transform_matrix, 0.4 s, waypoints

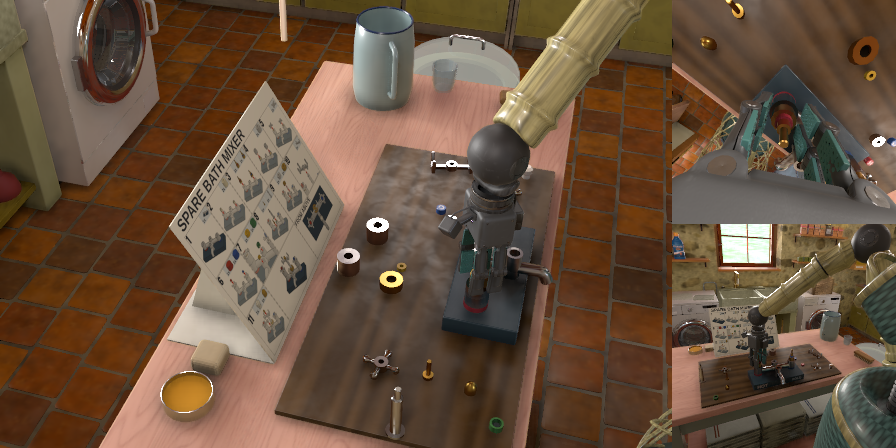R 641 17 977, 0 0 -100, 27 -96 0, 40. Base. Camera 796 1008 1925, 6 -75 -65, -100 -7 0
matrix: 0.962 0.272 0.004 0.641 0.272 -0.962 0.002 0.017 0.004 -0.001 -1.000 0.977; gripper: 0.040
base: 0.000 0.000 0.000

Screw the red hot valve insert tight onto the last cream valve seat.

matrix: 0.432 0.902 0.003 0.641 0.902 -0.432 0.005 0.016 0.005 0.001 -1.000 0.977
